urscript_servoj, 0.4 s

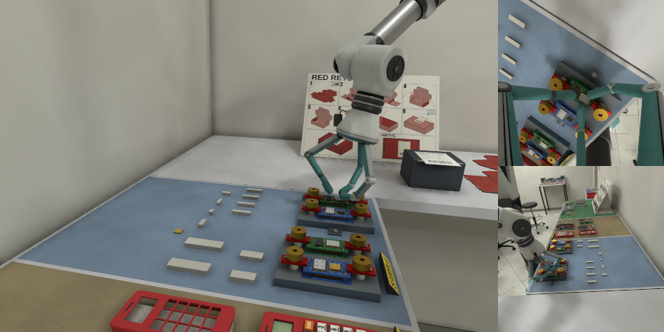R joints 25 95 -69 126 -121 40 44, 272 -360 11, 21 10 -97, -98 0 -21, 22, tips 0 -17 167, 16 10 168, -15 9 167. Torso joints 492. Base. Camera 308 315 298, 21 -93 -30, -97 -22 2
servoj([0.4357, 1.6539, -1.2045, 2.1915, -2.1123, 0.6931, 0.7593])
rq_move(222)
set_thumb([0.000, -0.017, 0.167])
set_index([0.016, 0.010, 0.168])
set_middle([-0.015, 0.009, 0.167])
set_torso([0.492])
set_base([0.000, 0.000, 0.0000])

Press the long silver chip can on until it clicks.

servoj([0.4372, 1.6571, -1.2025, 2.1958, -2.1087, 0.6956, 0.7588])
rq_move(223)
set_index([0.015, 0.009, 0.168])
set_base([0.000, 0.000, 0.0001])
